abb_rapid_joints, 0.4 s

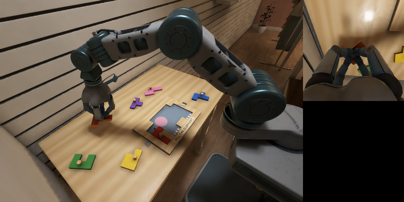R joints -40 11 46 67 0 61 -111, 639 359 848, 8 5 -100, -76 65 -3, 10, tips 0 -13 157, 14 0 157, 0 15 157, -15 0 157. Torso joints 522. Camera 176 522 1302, 52 -53 -67, -73 -68 -3
MoveAbsJ [-39.9,10.8,46.4,66.8,-0.1,61.3,-110.6], vmax, fine, tool0;
g_MoveTo 9.6;
Set_thumb [0.0,-13.5,157.0];
Set_index [13.5,0.0,157.0];
Set_middle [0.0,15.1,157.2];
Set_ring [-15.2,0.0,156.6];
Set_torso [521.8];

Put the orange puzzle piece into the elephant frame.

MoveAbsJ [-48.4,23.2,35.0,86.4,1.4,56.4,-71.9], vmax, fine, tool0;
g_MoveTo 0.0;
Set_thumb [0.0,3.4,148.0];
Set_index [-11.4,1.0,141.1];
Set_middle [0.0,-11.9,140.3];
Set_ring [9.7,1.0,140.6];
